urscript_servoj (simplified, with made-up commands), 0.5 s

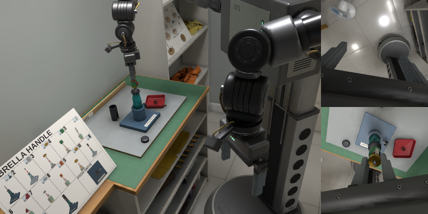R joints 108 48 -116 113 -73 6 166, 478 -345 269, 0 0 -100, -22 -98 0, 25. L joints -36 130 29 112 -65 24 140, 454 442 382, 0 0 -100, 0 -100 0, 110. Torso joints 841. Base. Camera 757 845 902, -26 -79 -56, -92 37 -10
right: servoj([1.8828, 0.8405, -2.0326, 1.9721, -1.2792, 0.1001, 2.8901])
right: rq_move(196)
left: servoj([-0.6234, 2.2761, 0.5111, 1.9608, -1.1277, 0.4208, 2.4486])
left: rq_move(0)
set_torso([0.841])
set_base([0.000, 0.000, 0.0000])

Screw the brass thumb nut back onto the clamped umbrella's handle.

right: servoj([1.8845, 0.8386, -2.0348, 1.9706, -1.2787, 0.1021, 2.8341])
right: rq_move(161)
left: servoj([-0.6239, 2.2758, 0.5107, 1.9596, -1.1275, 0.4209, 2.4475])
set_base([0.000, 0.000, -0.0002])
